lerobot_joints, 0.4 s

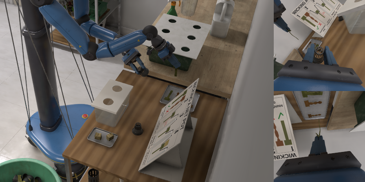R joints -17 30 90 -10 -76 11, 719 -60 220, 70 4 -71, -7 100 -1, 2. L joints -24 -8 105 31 -27 99, 525 -40 117, 75 -59 -29, -58 -38 -72, 34. Torso joints 744. Base. Camera 863 -1458 1249, -18 73 -66, 95 29 6
{"right_j1.pos": -16.9, "right_j2.pos": 29.7, "right_j3.pos": 90.4, "right_j4.pos": -9.8, "right_j5.pos": -76.5, "right_j6.pos": 11.4, "right_grip.pos": 2, "left_j1.pos": -24.0, "left_j2.pos": -8.4, "left_j3.pos": 104.7, "left_j4.pos": 31.0, "left_j5.pos": -27.3, "left_j6.pos": 98.8, "left_grip.pos": 36, "t1.pos": 744.2, "forward.pos": 0.0, "left.pos": 0.0, "turn_left.pos": 0.0}

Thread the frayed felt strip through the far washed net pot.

{"right_j1.pos": -18.3, "right_j2.pos": 31.8, "right_j3.pos": 107.5, "right_j4.pos": -1.9, "right_j5.pos": -94.7, "right_j6.pos": 2.0, "right_grip.pos": 0, "left_j1.pos": -24.3, "left_j2.pos": -7.3, "left_j3.pos": 103.1, "left_j4.pos": 27.2, "left_j5.pos": -18.1, "left_j6.pos": 78.5, "left_grip.pos": 35, "t1.pos": 744.2, "forward.pos": 0.1, "left.pos": 0.0, "turn_left.pos": 0.0}
